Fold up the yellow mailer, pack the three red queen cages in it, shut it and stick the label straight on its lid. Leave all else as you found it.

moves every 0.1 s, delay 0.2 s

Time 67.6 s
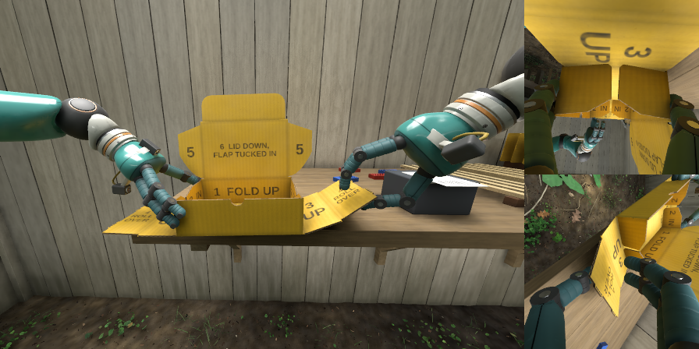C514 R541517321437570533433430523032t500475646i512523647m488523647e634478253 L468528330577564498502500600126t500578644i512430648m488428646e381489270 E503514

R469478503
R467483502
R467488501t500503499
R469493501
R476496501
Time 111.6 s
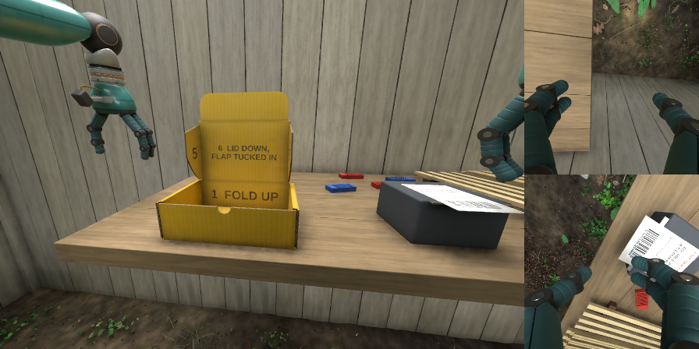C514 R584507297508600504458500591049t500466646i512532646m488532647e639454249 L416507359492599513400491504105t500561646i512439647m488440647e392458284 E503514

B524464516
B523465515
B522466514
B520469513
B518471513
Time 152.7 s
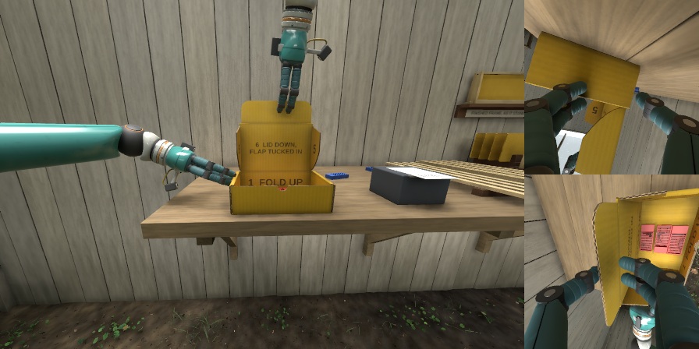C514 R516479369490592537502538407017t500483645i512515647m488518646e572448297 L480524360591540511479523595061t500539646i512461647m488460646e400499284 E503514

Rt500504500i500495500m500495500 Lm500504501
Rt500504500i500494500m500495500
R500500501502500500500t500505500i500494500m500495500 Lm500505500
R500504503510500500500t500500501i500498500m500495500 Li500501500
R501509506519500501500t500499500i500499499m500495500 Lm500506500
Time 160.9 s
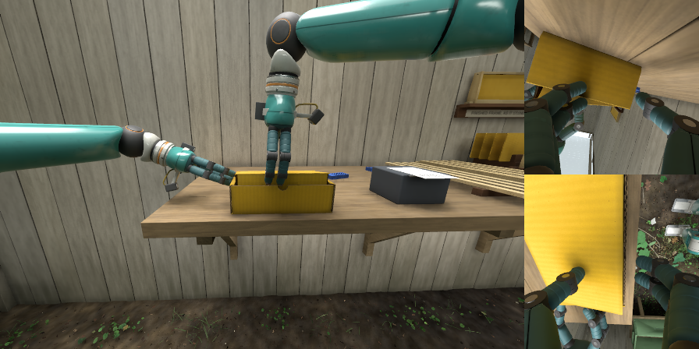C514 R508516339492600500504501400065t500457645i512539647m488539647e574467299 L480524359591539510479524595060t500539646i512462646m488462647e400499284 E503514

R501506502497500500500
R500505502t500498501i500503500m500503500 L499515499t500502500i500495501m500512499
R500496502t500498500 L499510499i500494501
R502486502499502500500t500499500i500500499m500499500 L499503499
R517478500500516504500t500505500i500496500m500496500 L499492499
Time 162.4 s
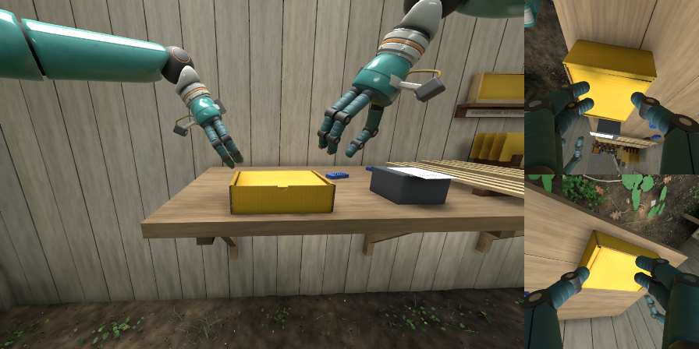C514 R545503333460588526413473458055t500464645i512536647m488536647e627464266 L487510352543590495494509599045t500531645i512467647m488471647e416466299 E503514

R540502492501537520500t500504501i500496501m500496501 Li500505500m500503500
R539502491503535520500t500504500i500496500m500495500 Lt500499500i500501500m500501500
R538502491505533520500t500505500i500495500m500495500 Li500501500
R531502492505526517500t500505500i500495500m500495500 Lt500498500i500502500m500502500
R523501494504519514500t500504500i500495500m500495500 Lt500493499i500506499m500505499
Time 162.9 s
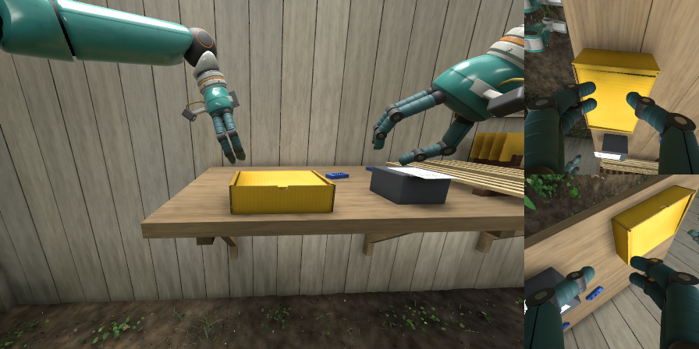C514 R567503329459570559421440515041t500471646i512529647m488528647e640453235 L488509351533594493497508600037t500527645i512473647m488474647e419464301 E503514

R518501496504515511500t500501500i500499500m500499500 Lt500499500i500501500m500501500
R518501497503515510500t500504499i500497499m500497499 Li500501500
R517501496503515510500t500504500i500495500m500496500
R518502497504515510500
R518502499504515511500t500500501i500501500m500501500
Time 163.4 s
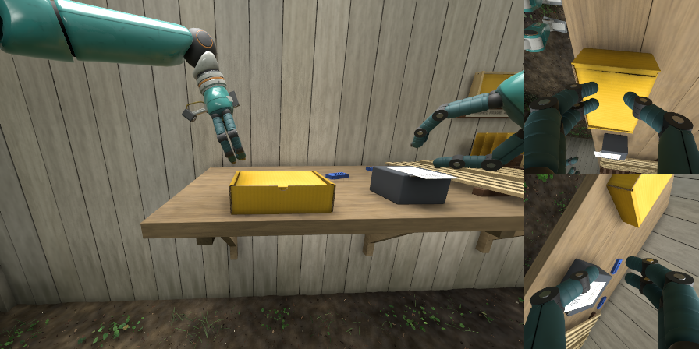C514 R579503326467556576446423533030t500477645i512524646m488523646e639443225 L488509351533594493497508600032t500525645i512475646m488476646e419464301 E503514

R519502500505516511500t500504499i500498499m500497499
R519502500505516511500t500501500i500499500m500499500
R522509504506517513500t500501500
R527522510509520515500t500499501
R524526512509518514500t500499500
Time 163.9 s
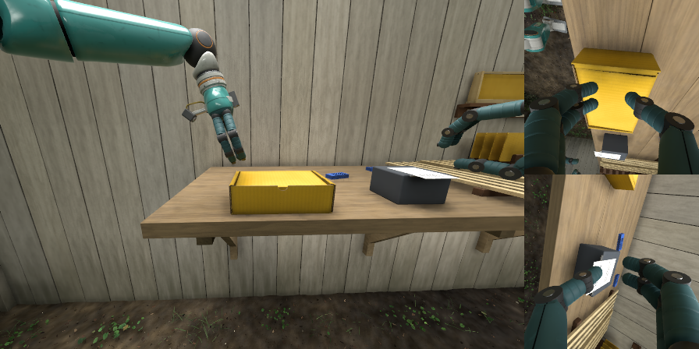C514 R590505326481544588473412538023t500480645i512521646m488520646e639442223 L488509351533594493497508600033t500525645i512475646m488476646e419464301 E503514

R516520510507513510500
R508511505504507505500
R503504501
R501501500500501500500
hold
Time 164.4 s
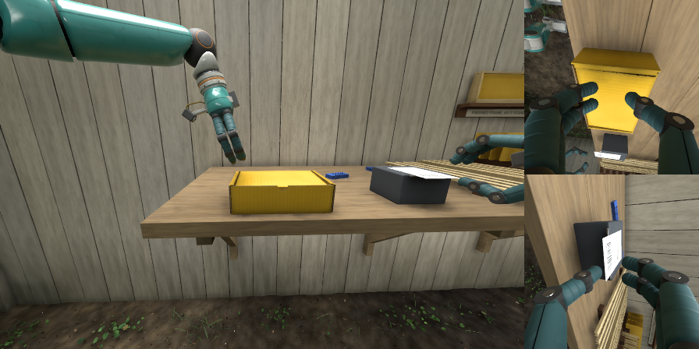C514 R599514331495531595498405531024t500479645i512520646m488520646e641453228 L488509351533594493497508600033t500525645i512475646m488476646e419464301 E503514

hold
R500505506
R500514513500499500500
R500515517
R500509518e500512512
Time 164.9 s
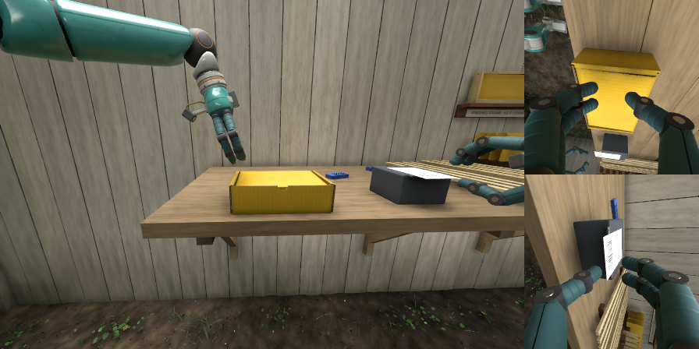C514 R600516332496531595498405531024t500479645i512520646m488520646e642456230 L488509351533594493497508600033t500525645i512475646m488476646e420464301 E503514

R499503515
R499501511
R500501507t500505500i500496500m500496500
hold
Ri500496500m500495500
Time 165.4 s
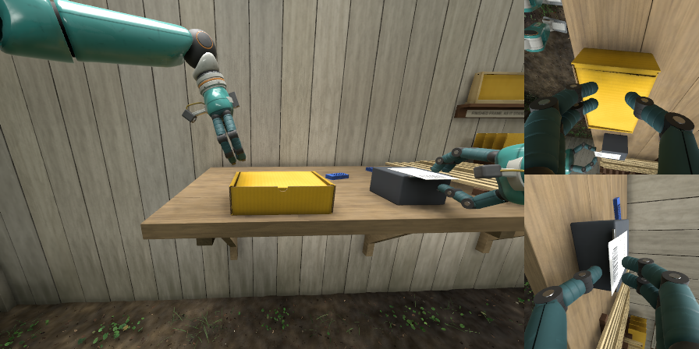C514 R599520340495531595498405531024t500479645i512520646m488520646e641462235 L488509351533594493497508600033t500525645i512475646m488476646e420464301 E503514

Rt500505500i500496500m500495500
Ri500496500m500495500
Rt500504500i500496500m500495500
Rt500505500i500495500m500495500
Ri500495500m500495500
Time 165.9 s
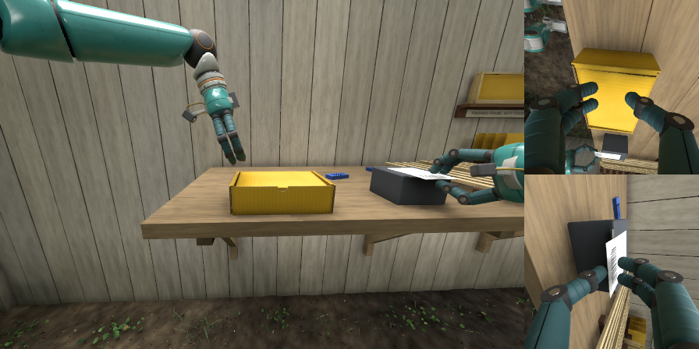C514 R599520341495531595498405531010t500487645i512514646m488513646e641462235 L488509351533594493497508600033t500525645i512475646m488476646e420464301 E503514

Rt500505500i500495500m500495500
Rt500505500i500495500m500495500
Ri500495500m500498500
Rt500501499i500499499
Rt500504498i500498499m500496498
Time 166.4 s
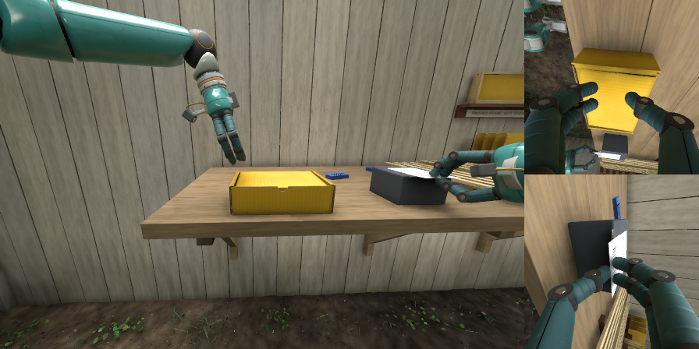C514 R599520341495531595498405531000t500492646i512508647m488508647e641462235 L488509351533594493497508600033t500525645i512475646m488476646e420464301 E503514

Rt500507496i500495497m500493497
Rt500509496
Ri500494498m500493497
Ri500494498
Rm500492497
hold
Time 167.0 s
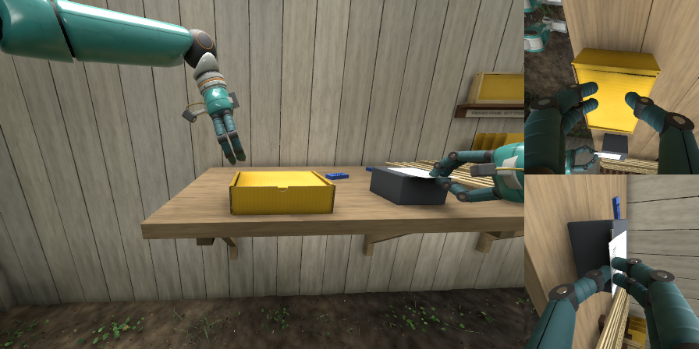C514 R599519341495531595498405531000t500493645i512508646m488507647e641462235 L488509351533594493497508600033t500525645i512475646m488476646e420464301 E503514

R500501500e502506497
Re502511494 Le499503500
Re502513493
Re502513492
Re502514493
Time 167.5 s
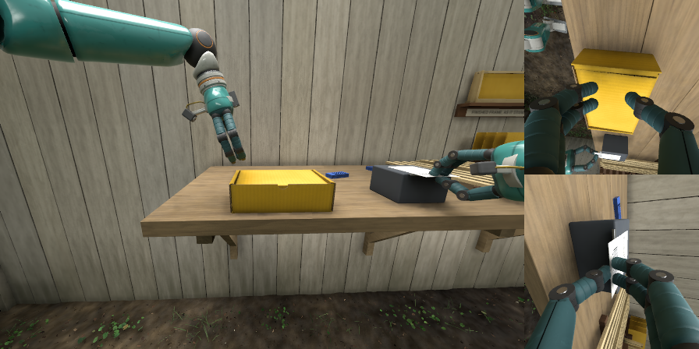C514 R599519341495531595498405531000t500493645i512507646m488507647e642464233 L488508351533594493497508600033t500525645i512475646m488476646e419464301 E503514

Re502515492
R499499500e502515491
Re501518491
Re500522491
Re500523490
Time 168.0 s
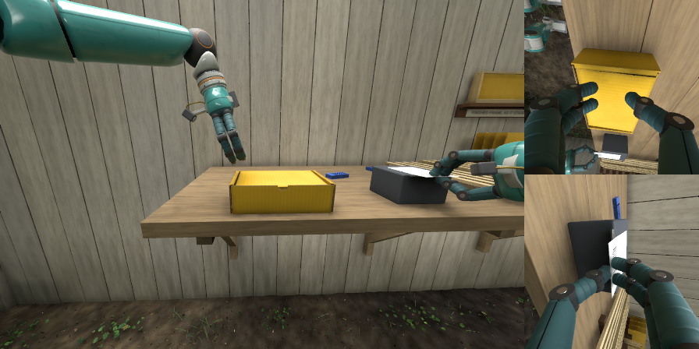C514 R599519341495531595498405531000t500493645i512507646m488507647e643473229 L488509351533594493497508600033t500525645i512475646m488476646e420465301 E503514

Re499524490
Re498524490
Re496525491
Re495527491
Re494528491
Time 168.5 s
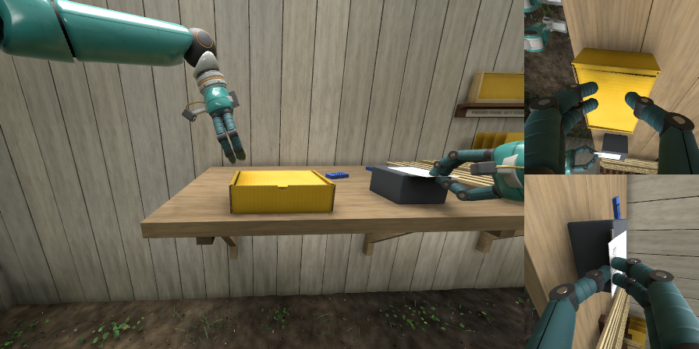C514 R599519341495531595498405531000t500493645i512507646m488507647e642486223 L488509351533594493497508600033t500525645i512475646m488476646e419465301 E503514

Re493529491
Re491528493
Re489528494
Re488529494
Re486529495
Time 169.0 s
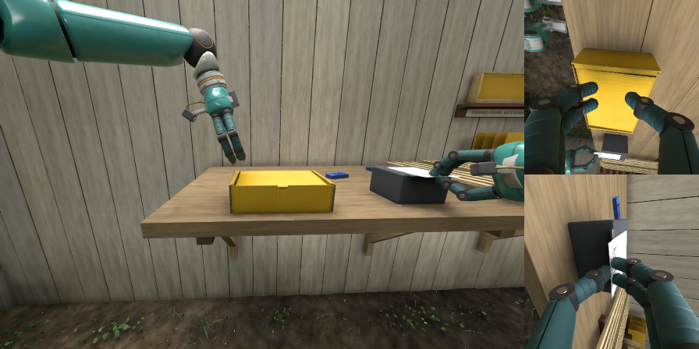C514 R599519341495531595499405531000t500493645i512507646m488507647e637501219 L488509351533594493497508600033t500525645i512475646m488476646e419465301 E503514

Re484530496
Re482530497
Re480530498
Re478529500
Re476529501
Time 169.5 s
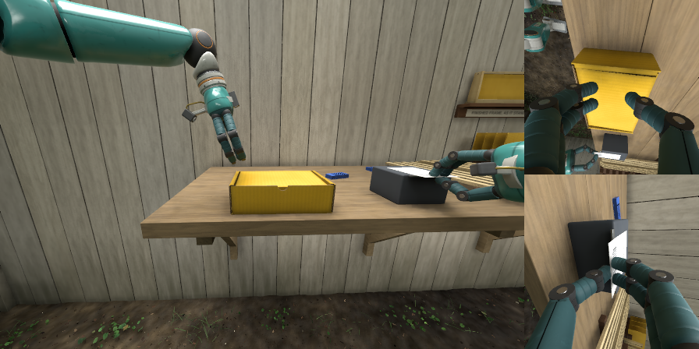C514 R599519341496531595499405531000t500493645i512507646m488507647e629517217 L488509351533594493497509600033t500525645i512475646m488476646e419465301 E503514

Re474529503
R499493500e481519505
R499484500e495504508
R499473497e507492508
R500464491500499499500e513486506
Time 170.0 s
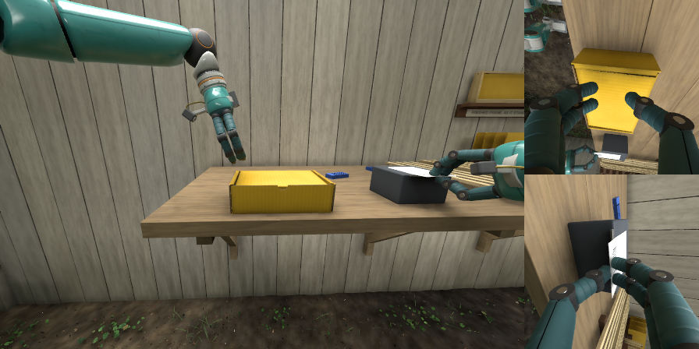C514 R599517341495531595499405531000t500493645i512507646m488507647e619528219 L488509351533594493497508600033t500525645i512475646m488476646e419464301 E503514

R501462485499497499500
R501467482499493500500
R494477488499485500500
R484486499498475499500
R473492508498470499500e523459510
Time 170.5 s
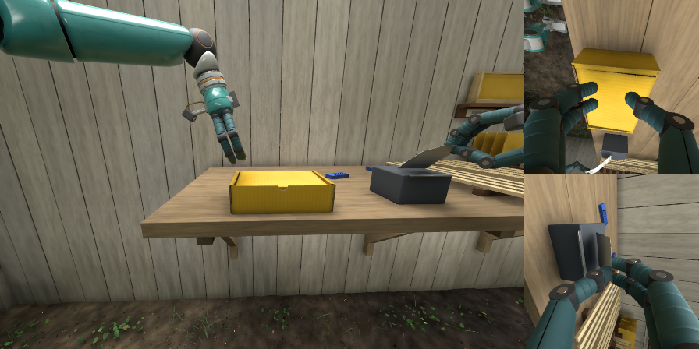C514 R599500334488532594495405532000t500493645i512507646m488506647e630516217 L488509351533594493497508600033t500525645i512475646m488476646e420465301 E503514

R464494512498469500500e513471525
R456496514498469500500e502485539
R451497515498468499500e492496550
R449496515498468499500
R449498515498469499500
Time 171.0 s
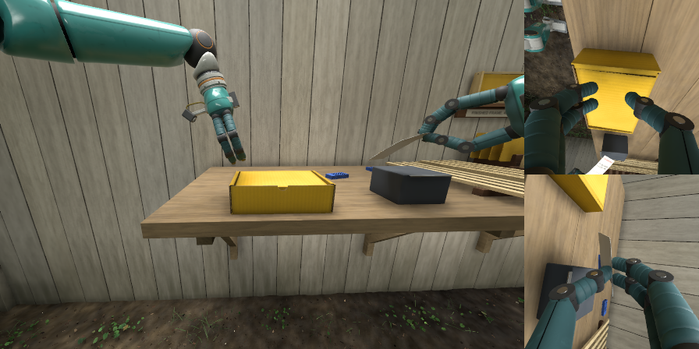C514 R580496339441536573477407527000t500493645i512507646m488506647e634503233 L488509351533594493497508600033t500525645i512475646m488476646e420465301 E503514

R450499515499471499500
R450500514499475499500
R451500514499479498500
R450501514500480498500
R452502514500481498500
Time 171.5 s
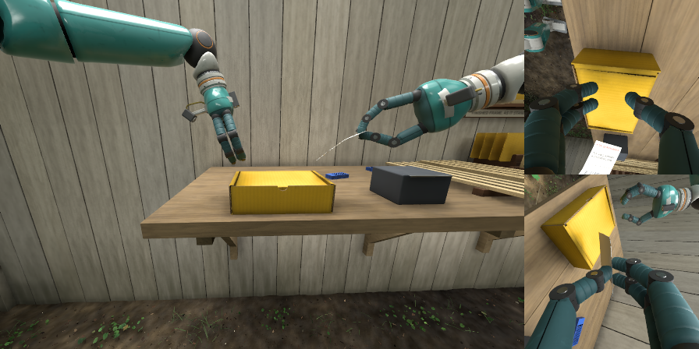C514 R551496346414539532464408514000t500493645i512507646m488506647e619503264 L488509351533594493497508600033t500525645i512475646m488476646e420465301 E503514

R455503514500483498500
R462502512500486498500
R469503509500489499500
R478502506500492499500
R486502504500495499500
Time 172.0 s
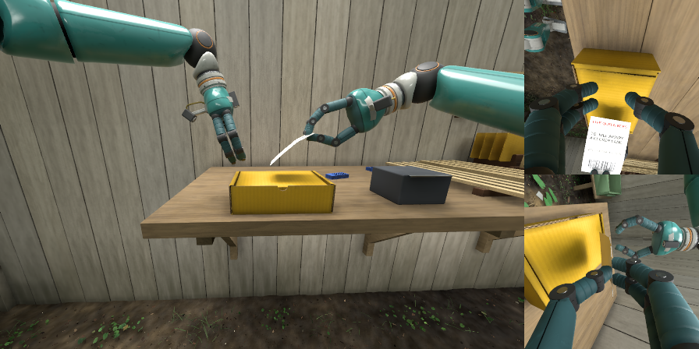C514 R527497352409542503458409501000t500493645i512507646m488506647e598497283 L488509351533594493497508600033t500525645i512475646m488476646e420465301 E503514

R493500503500498500500
R498500501500499500500
R500500500
hold
hold
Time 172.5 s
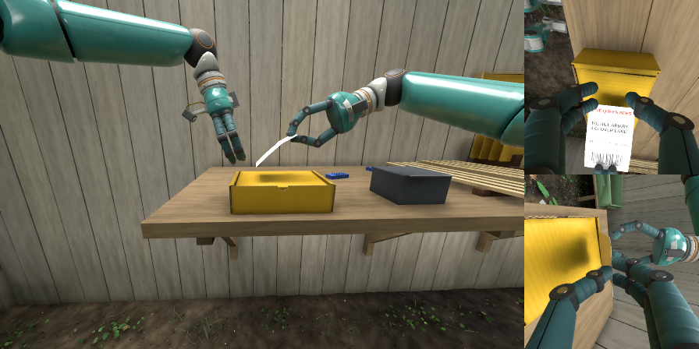C514 R522498353409542496458409498000t500493645i512507646m488506647e593495287 L488509351533594493497508600033t500525645i512475646m488476646e420465301 E503514

hold
hold
R501499499
hold
hold
R500500500
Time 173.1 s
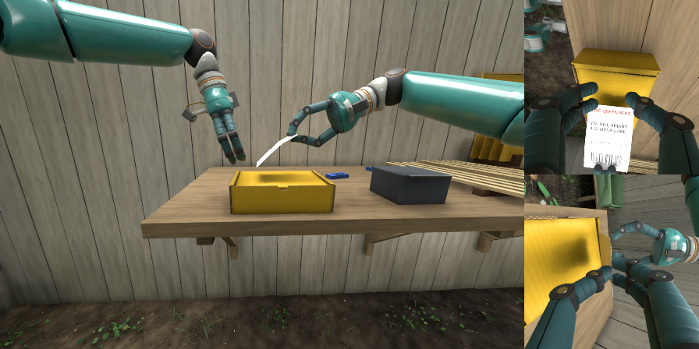C514 R522497353409542496458409498000t500493645i512507646m488506647e594496286 L488509351533594493497508600033t500525645i512475646m488476646e420465301 E503514

hold
R500501500
R501508498502499500500 L504501500
R501516496503497499500 L509503500
R502519497504497498500 L511503500
R502519498504497497500 L511502500
R503518499503498492500 L511503500
R504517500501499487500 L510503500
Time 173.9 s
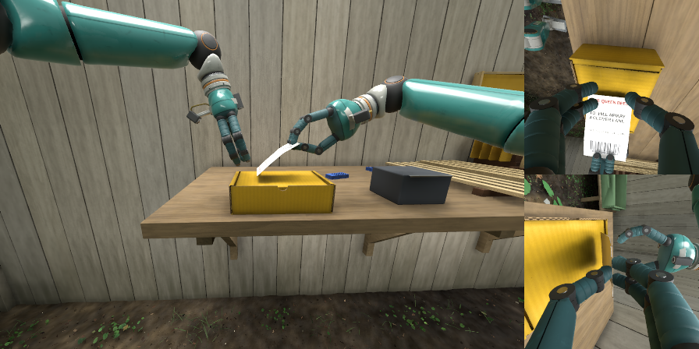C514 R522504352411544496456411492000t500493645i512507646m488506647e594499285 L492510351533594493497509600033t500525645i512475646m488476646e423465302 E503514

R505515500501500485500 L510503500
R505514500501500486500 L511503500
R504510500500500489500 L511503500
R502506500500500493500 L510502500
R501503500 L506502500
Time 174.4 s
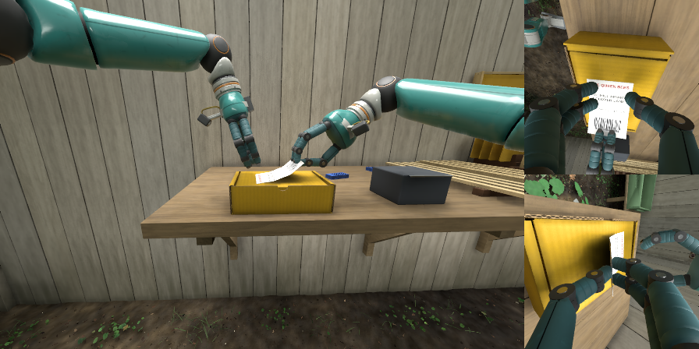C514 R525513352423564495437423489000t500493645i512507646m488506647e594495286 L498511351533594493497508600033t500525645i512475646m488476646e427466303 E503514

hold
hold
hold
L507506498
L514512496e509502502
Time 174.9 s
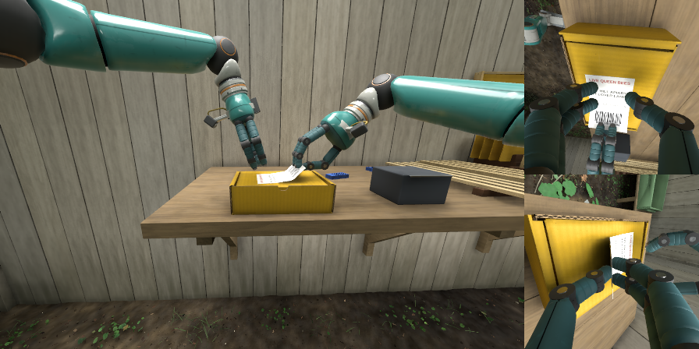C514 R525514352426567496434426489000t500493645i512507646m488506647e594495286 L500512351533594493497508600033t500525645i512475646m488476646e429467303 E503514

L513515496499500501500
Rt500505498i500495498m500495498 L506512499
Rt500502499i500498499m500498499 L502512499500500500500
Rt500499500i500501500m500501500 L500509500
Rt500498500i500502500m500502500 L500509499t500502501
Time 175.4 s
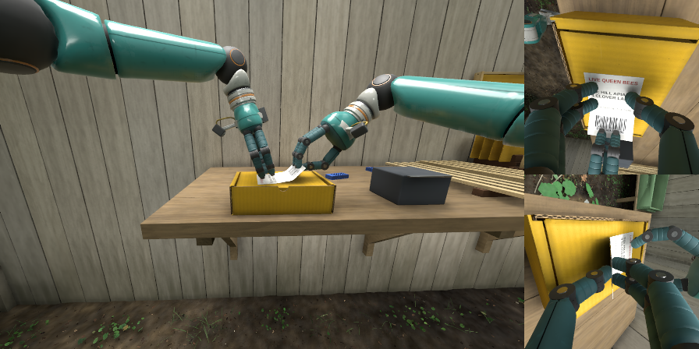C514 R525515352426567496434426489000t500493645i512507646m488506647e594495286 L504518350532594493496509600032t500525645i512475646m488476646e432469303 E503514

R502500500t500497500i500504500m500504500
R510498501t500495500i500505500m500505500 Lt500504502
R519495501t500492500i500505500m500506500e511494498
R524494501t500493500i500504500m500505500e513492497 Lt500506502
R526492501t500495499e512493497 Lt500507503
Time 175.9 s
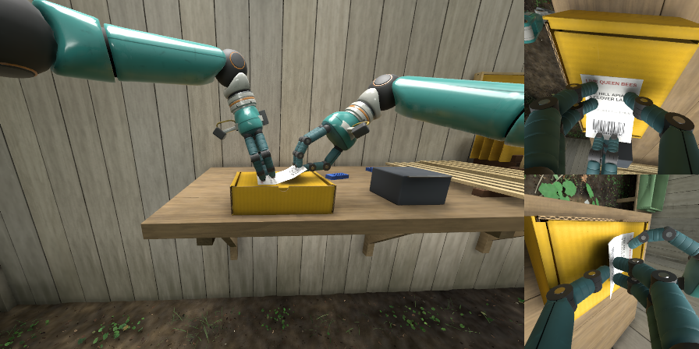C514 R528514352426567496434426489006t500488646i512511646m488511647e596494286 L505518350533594494497508600030t500523644i512475646m488476646e431469303 E503514

R526491502e511493497 Lt500508503
R525493502t500498500i500503500m500503500 L500506500t500508503
R532489503499501497500i500503500m500503500 L503500500t500509503
R539485504498502495500t500497500i500505500m500505500 L509493500
R543484505498503494500i500504500 L519494501t500508502
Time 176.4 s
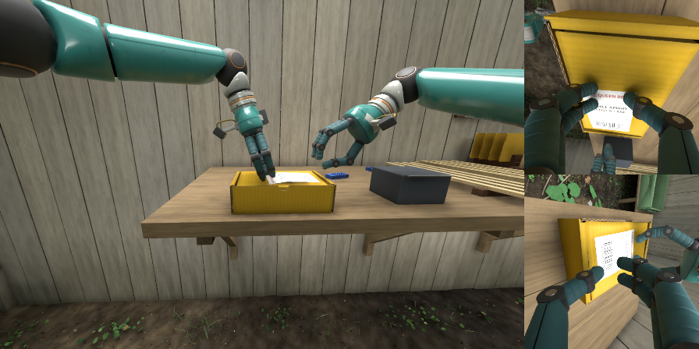C514 R541510352426567496434426490017t500482645i512515646m488515647e602489285 L505518350532594494496508600031t500523645i512475646m488476646e432469304 E503514

R542484504498504494500t500497500i500504500m500504500 L525499500t500502500
R539485503498503494500t500496500i500504500m500504500 L518507500t500496499
R534487503499502494500t500496500i500504500m500504500 L509512500t500495498
R524491503499502496500t500495500i500505500m500505500 L503511500t500496499
R515496502499501498500 L502509498t500497499
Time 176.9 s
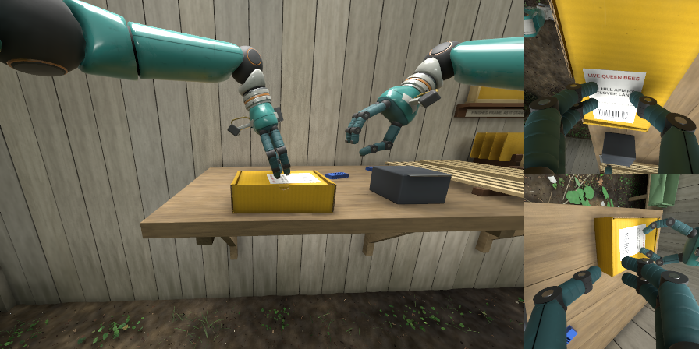C514 R564501354433574497426433496027t500477645i512521647m488521647e606478284 L513517351532594493496508600037t500529646i512475646m488476646e440469304 E503514

R508498502t500495500i500505500m500505500 L505501498t500498500
Ri500504500m500504500 L510494498
Rt500495500i500506500m500506500 L518494499t500499501
Ri500504500m500504500 L523499500e524495500
Rt500495500i500506500m500506500 L519508500t500501500
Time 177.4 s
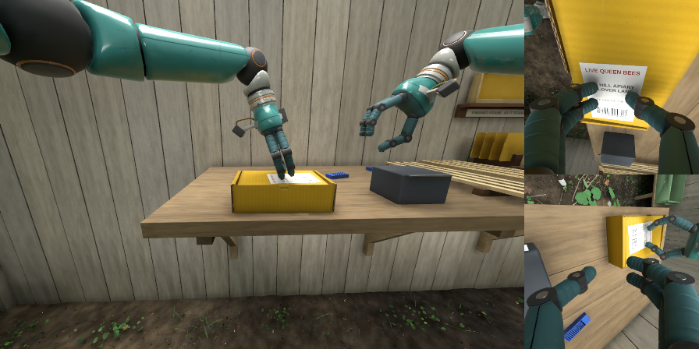C514 R569499355435576497424435497040t500471645i512528647m488528647e607476285 L517516351532594493496509600033t500526645i512475646m488476646e445468305 E503514

Ri500504500m500504500 L510512500t500501500
Rt500494500i500506500m500506500 L502510500
hold
Lt500503501
Rt500496500i500504500m500503500 L499505499t500507502i500497500m500497500
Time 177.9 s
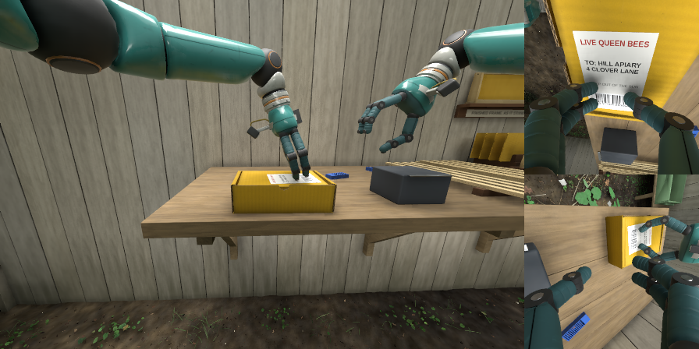C514 R569499355436576498424435497054t500464645i512535647m488535647e607476285 L523518351533594494496508600031t500524644i512475646m488476646e450468305 E503514

Rm500503500 L491489498t500508502
Rt500496500i500504500m500504500 L479470498t500510502i500495500m500495500
Rt500496500i500504500m500505500 L463462496i500496500m500496500
Ri500504500 L450469491t500503500i500496500m500496500e450485496
Rt500495500i500505500m500505500 L444478490t500502499i500496500m500495500e446489493
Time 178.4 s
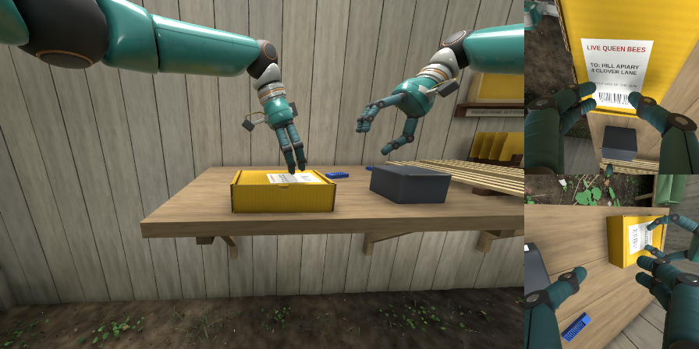C514 R569499355435576497424435497064t500459645i512540647m488540647e606476285 L517509350532594493496508600043t500532646i512472646m488472647e441463304 E503514

L443483491t500502499i500495500m500495500e448493489
Rt500494500i500505500m500505500 L444488491t500504499i500495500m500495500e451497486
Rt500496500 L446487491t500503500i500496500m500496500e456495484
Rt500495500i500506500m500506500 L448493491t500505500i500495500m500495500e460497483
Ri500504500m500504500 L453493492i500496500e464496482
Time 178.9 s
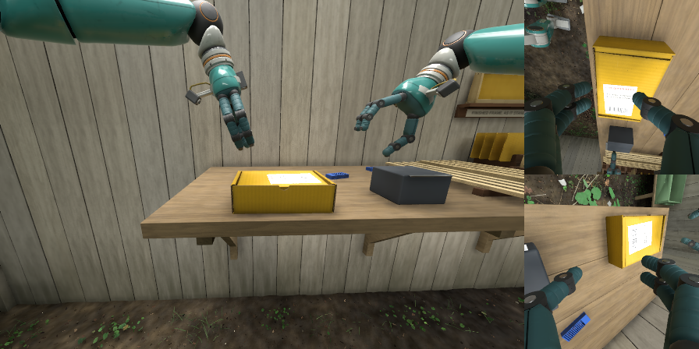C514 R569499355435576497424435497076t500452645i512546647m488546647e607476285 L487499345532594493496508600054t500536645i512466646m488465646e413460298 E503514

Rt500495500i500505500m500505500 L462497493t500505500i500494500m500495500
L470497496i500496500m500496500
L480499497t500506500i500494500m500494500
L488500498t500504500
L494500499
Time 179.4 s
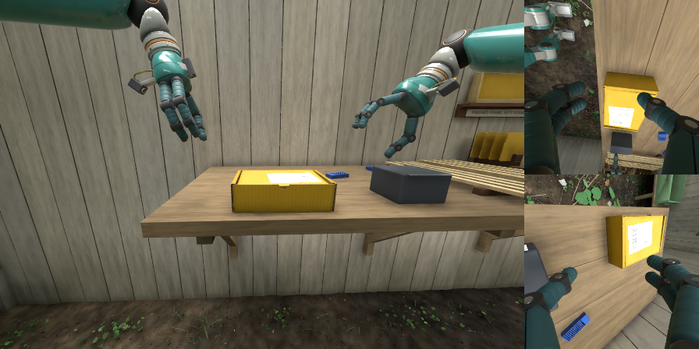C514 R569499355435576498424435497088t500446645i512552647m488552647e607476285 L466496341532594493496509600066t500542645i512459646m488459647e399458290 E503514

hold
hold
hold
R480503499501500492500t500503500i500498500m500498500
R461505497501500484500t500505500i500496500m500497500e493498504
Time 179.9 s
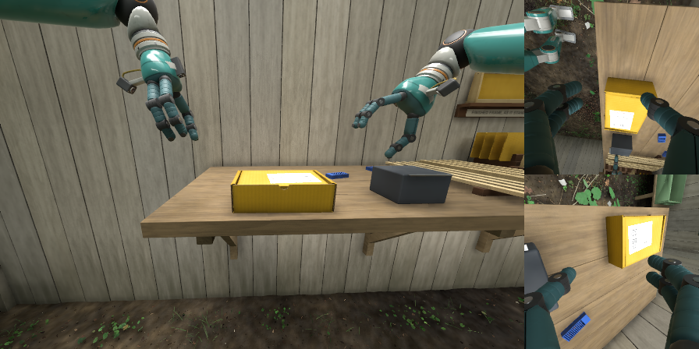C514 R569499355435576497424435497089t500446645i512552647m488552647e607476285 L463496340532594492497509600073t500545645i512456646m488456646e398458290 E503514

R452507497502499481500t500505500i500495500m500496500
R453508497502499482500t500504500i500495500m500496500
R453511497501499482500i500495500m500496500
R452511497502499482500i500495500m500496500
R451514497503499482500t500502500i500495500m500496500 L500500500
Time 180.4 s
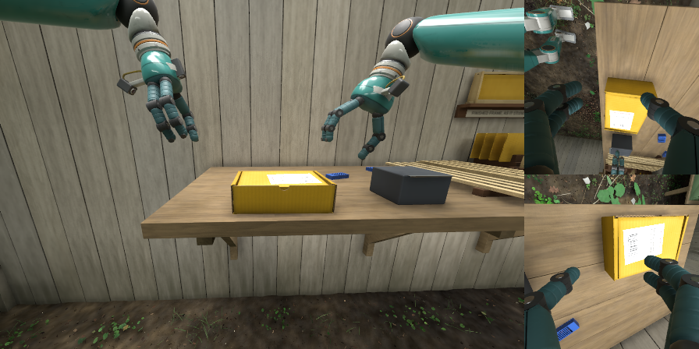C514 R546504353463593499407463495078t500452645i512547647m488548647e598475290 L463497340532594492497509600073t500545645i512456646m488456646e398459290 E503514

R451516496503498482500t500506500i500495500m500496500
R456517497502498482500t500503500i500495500m500496500
R467517498502499484500t500506500i500495500m500495500
R480516499502500490500i500495500m500495500
R491514500t500505500m500495500
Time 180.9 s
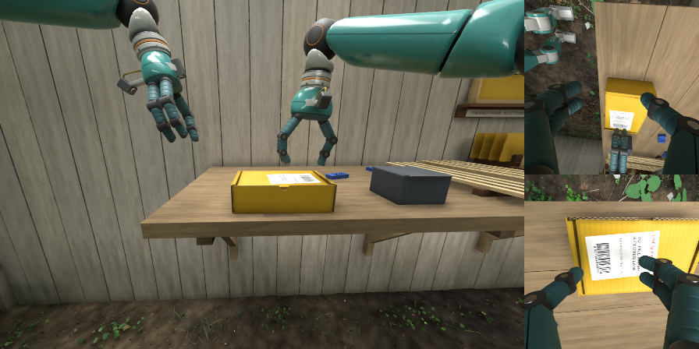C514 R523513352496600503400496491067t500456645i512540647m488542647e576473297 L464497340532594492497509600073t500545645i512456646m488456646e398459290 E503514

R497510500t500501500i500499500m500499500
R499506500t500504500i500497500m500497500
Rt500503500i500499500
Ri500497500
Ri500501500
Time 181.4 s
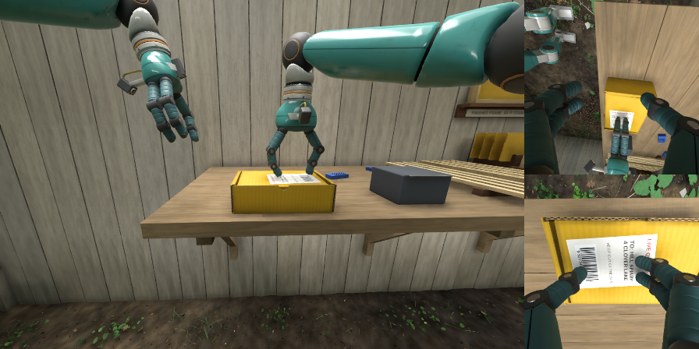C514 R521517352499600504400499491057t500462645i512536647m488537647e573475297 L464497340532594492497509600073t500545645i512456646m488456646e398459290 E503514

Ri500501500
hold
R500502500
R500503500
R500503500
R500502500
hold
